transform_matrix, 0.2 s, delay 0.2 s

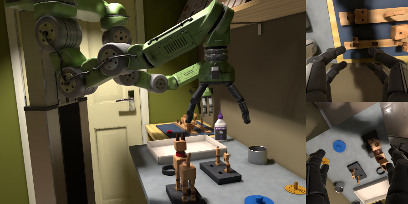R 597 -231 271, 0 0 -100, -99 -14 0, 126, tips 18 -74 147, 18 74 147, -18 74 147, -18 -74 147. L 408 573 117, 0 0 -100, -51 86 0, 46, tips 18 31 147, 18 -31 147, -18 -30 147, -18 30 147. Base. Camera 710 -972 436, -36 92 -16, 93 36 -5
right matrix: 0.144 -0.990 -0.001 0.597 -0.990 -0.144 -0.002 -0.231 0.002 0.002 -1.000 0.271; gripper: 0.126; thumb: 0.018 -0.074 0.147; index: 0.018 0.074 0.147; middle: -0.018 0.074 0.147; ring: -0.018 -0.074 0.147
left matrix: -0.862 -0.506 0.000 0.408 -0.506 0.862 0.002 0.573 -0.001 0.001 -1.000 0.117; gripper: 0.046; thumb: 0.018 0.031 0.147; index: 0.018 -0.031 0.147; middle: -0.018 -0.030 0.147; ring: -0.018 0.030 0.147
base: 0.000 0.000 0.000

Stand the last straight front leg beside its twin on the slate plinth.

right matrix: 0.144 -0.990 -0.002 0.597 -0.990 -0.144 -0.001 -0.231 0.001 0.002 -1.000 0.271
left matrix: -0.862 -0.506 0.000 0.408 -0.506 0.862 0.002 0.571 -0.001 0.002 -1.000 0.117; gripper: 0.045; thumb: 0.018 0.030 0.147
